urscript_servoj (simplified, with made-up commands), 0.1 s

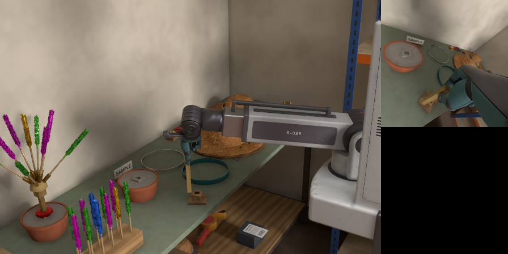R joints -29 96 43 -34 -88 76, 586 181 954, -3 2 -100, 66 -75 -3, 0, tips 15 40 122, 16 67 123, 7 33 75, -8 29 67, -17 31 59. Torso joints 607. Base. Camera -266 1320 1696, 54 -74 -40, -82 -57 -5
servoj([-0.4980, 1.6679, 0.043, -0.5962, -1.5289, 1.3302])
rq_move(255)
set_thumb([0.015, 0.040, 0.122])
set_index([0.016, 0.067, 0.123])
set_middle([0.007, 0.033, 0.075])
set_ring([-0.008, 0.029, 0.067])
set_little([-0.017, 0.031, 0.059])
set_torso([0.607])
set_base([0.000, 0.000, 0.0000])

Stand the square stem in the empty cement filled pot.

servoj([-0.4940, 1.6673, 0.044, -0.5936, -1.5270, 1.3277])
set_thumb([0.016, 0.047, 0.120])
set_index([0.016, 0.060, 0.122])
set_middle([0.007, 0.033, 0.076])
set_ring([-0.008, 0.029, 0.065])
set_little([-0.016, 0.031, 0.060])
set_base([0.008, -0.006, 0.0000])
